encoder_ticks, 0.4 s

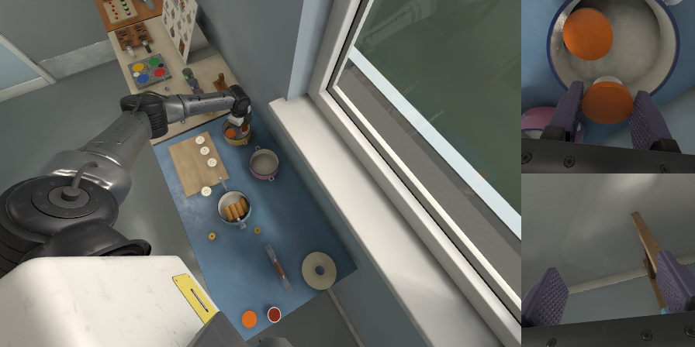R joints -36 29 -95 92 -41 -72 135, -289 -110 41, 0 0 -100, 42 91 0, 94. L joints 38 49 -59 62 67 -65 -64, 504 484 91, 0 0 -100, 96 29 0, 50. Torso joints 555. Base. Head 46 69. Camera 199 41 878, 25 26 -93, 72 -69 0
1635,2374,970,3096,1583,1227,3588,94,2476,2609,1373,2755,2806,1308,1321,50,555,0,0,2048,2576,2831

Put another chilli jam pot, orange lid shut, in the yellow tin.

1635,2374,970,3096,1583,1227,3588,94,2467,2552,1372,2649,2802,1355,1267,40,555,0,0,2048,2575,2831
